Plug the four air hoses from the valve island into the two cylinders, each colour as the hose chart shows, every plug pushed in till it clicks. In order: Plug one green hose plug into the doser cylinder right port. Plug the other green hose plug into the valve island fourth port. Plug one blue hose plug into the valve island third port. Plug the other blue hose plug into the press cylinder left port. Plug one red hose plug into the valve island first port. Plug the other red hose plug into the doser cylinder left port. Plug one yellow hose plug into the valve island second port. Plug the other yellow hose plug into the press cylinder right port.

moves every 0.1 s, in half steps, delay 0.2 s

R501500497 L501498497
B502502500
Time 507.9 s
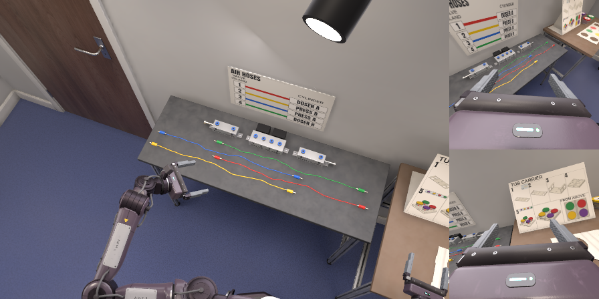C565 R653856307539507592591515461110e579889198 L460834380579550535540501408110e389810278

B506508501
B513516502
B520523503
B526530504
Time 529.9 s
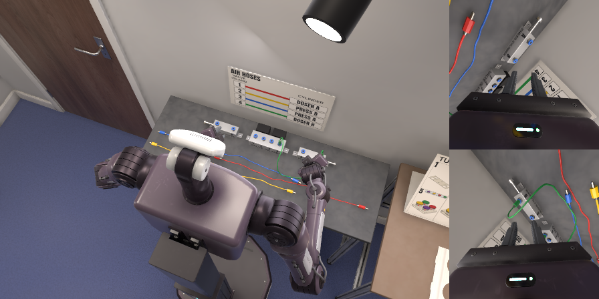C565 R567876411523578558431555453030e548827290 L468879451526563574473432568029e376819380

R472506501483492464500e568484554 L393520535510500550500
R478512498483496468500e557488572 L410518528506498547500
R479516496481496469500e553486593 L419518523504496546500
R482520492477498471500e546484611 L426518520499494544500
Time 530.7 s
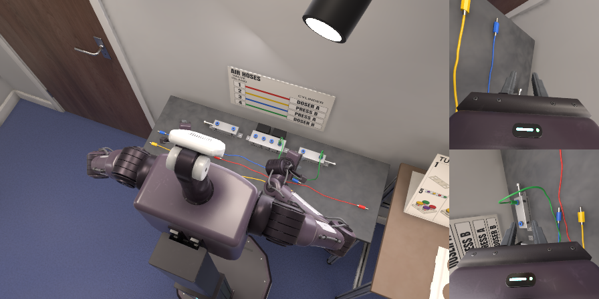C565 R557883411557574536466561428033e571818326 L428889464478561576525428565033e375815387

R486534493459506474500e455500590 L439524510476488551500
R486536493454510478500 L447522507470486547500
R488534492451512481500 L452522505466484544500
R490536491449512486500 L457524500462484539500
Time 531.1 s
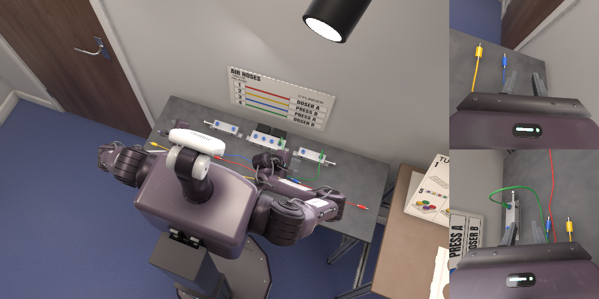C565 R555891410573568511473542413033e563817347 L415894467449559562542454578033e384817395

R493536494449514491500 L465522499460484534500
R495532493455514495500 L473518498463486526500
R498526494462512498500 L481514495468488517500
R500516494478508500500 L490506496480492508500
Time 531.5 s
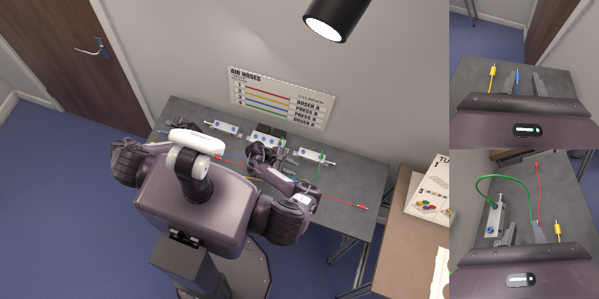C565 R553898409577560478466510406033e544823354 L407900467428557538540490591033e394821398

R500504494492502501500 L497500497493496503500
hold
hold
hold
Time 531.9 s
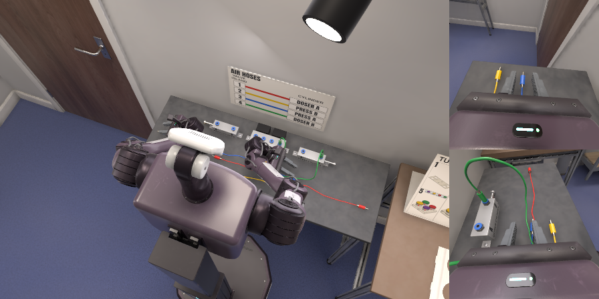C565 R553901409576557469463499407033e538824356 L405901467424557530536500593033e397822398

hold
R502500499 L501498497
R506500498 L502498495
R505498496
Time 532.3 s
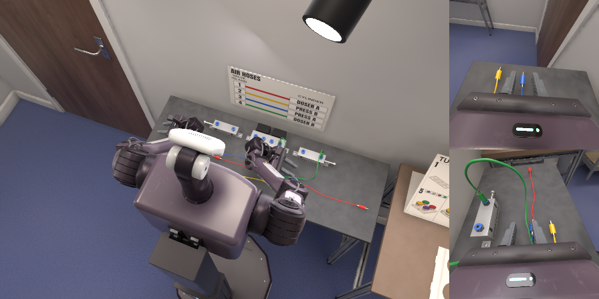C565 R553901409576557470463500407033e538824356 L405901467424558530536500593033e397822398

hold
hold
hold
R490516497503502503500
R481534497504502505500
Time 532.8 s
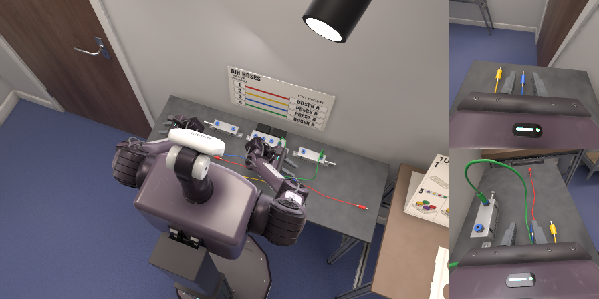C565 R553901409576557470463500407033e538824356 L405901467424558530536500593033e397822398

R481538497502500506500
R487534499502500504500
R494528496
R498522496501500502509
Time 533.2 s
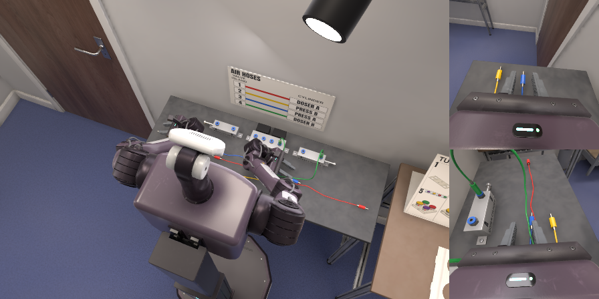C565 R550908409574560470462500407033e529825357 L405901467424558530536500593033e396822398

R500512496
R499504492
R496504484
R495504476
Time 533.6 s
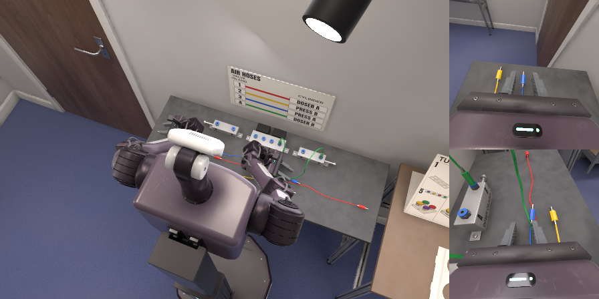C565 R549911409574560470462500407036e526825357 L405901467424558530536500593033e397822398

R492502471
R493500468
R496490476
R504480488500502500497
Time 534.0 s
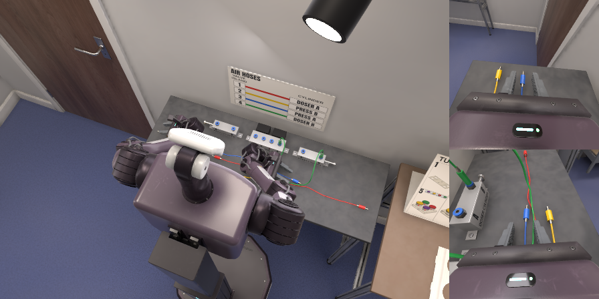C565 R548911405574560470463500407041e530827354 L405901467424558530536500593033e397822398

R516474498500506500500
R529476497500510500491
R532484493500510500500e514496503
R527492493500508500500e505498502
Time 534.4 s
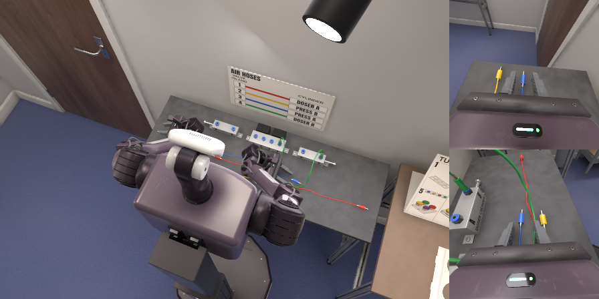C565 R549907403573560468460500408041e536826353 L405901467424557530536500593033e397822398

R517496495e501498502
Re497498503
hold
R499498498
